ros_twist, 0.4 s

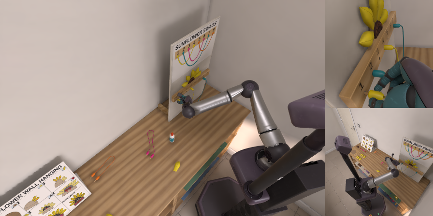R 596 344 1075, 61 39 -69, 55 -84 1, 4, tips 16 34 125, 15 61 126, 7 44 68, -10 42 60, -21 40 54. Base. Camera -227 632 2096, 60 -12 -79, -20 -98 -1

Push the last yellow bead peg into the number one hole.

twist: {linear: {x: 0.012, y: 0.015, z: 0.001}, angular: {x: 0.00, y: 0.00, z: 0.00}}
gripper: {position: 0.000}
thumb: {thumb_x: 0.005, thumb_y: 0.037, thumb_z: -0.017}
index: {index_x: 0.009, index_y: -0.037, index_z: -0.018}
middle: {middle_x: 0.000, middle_y: 0.000, middle_z: -0.011}
ring: {ring_x: 0.000, ring_y: 0.002, ring_z: -0.007}
little: {little_x: -0.001, little_y: 0.003, little_z: -0.006}
cmd_vel: {linear: {x: 0.000, y: 0.000}, angular: {z: 0.000}}
